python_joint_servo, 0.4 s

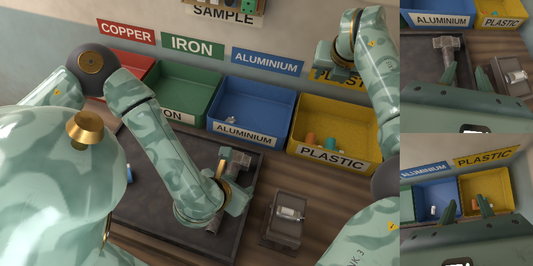R joints 120 24 -101 54 -109 82 -3, 736 -217 253, 50 7 -86, 16 -99 1, 48. L joints 121 -11 -116 111 -154 87 97, 453 -113 90, 71 -18 -68, -23 -97 2, 44. Torso joints 265. Base. Camera 86 -189 711, 58 29 -76, 45 -89 0
right.servo_j([2.094, 0.427, -1.765, 0.940, -1.896, 1.432, -0.054])
right.gripper.move(0.048)
left.servo_j([2.119, -0.184, -2.021, 1.937, -2.687, 1.527, 1.699])
left.gripper.move(0.044)
torso.move(0.265)
base.move(0.000, 0.000, 0.000)

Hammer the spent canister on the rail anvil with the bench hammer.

left.servo_j([2.130, -0.269, -2.036, 1.882, -2.616, 1.741, 1.792])
